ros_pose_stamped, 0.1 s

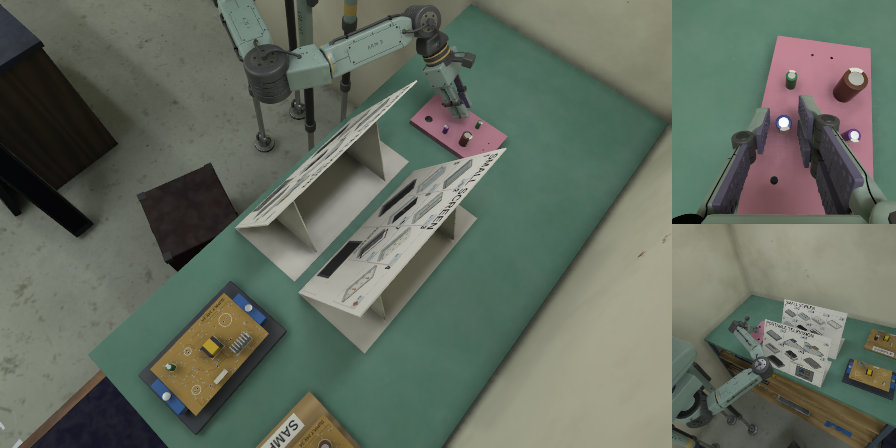R 104 653 51, -5 67 -74, 100 8 1, 28. Base. Camera 875 790 925, -33 -21 -92, -59 80 3
pose: {position: {x: 0.1039, y: 0.6535, z: 0.0509}, orientation: {x: -0.631, y: -0.688, z: -0.246, w: 0.262}}
gripper: {position: 0.0277}
base: {forward: 0.0000, left: 0.0000, turn_left: 0.000}

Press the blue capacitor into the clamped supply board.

pose: {position: {x: 0.1052, y: 0.6539, z: 0.0503}, orientation: {x: -0.578, y: -0.734, z: -0.223, w: 0.280}}
base: {forward: 0.0002, left: 0.0001, turn_left: 0.000}
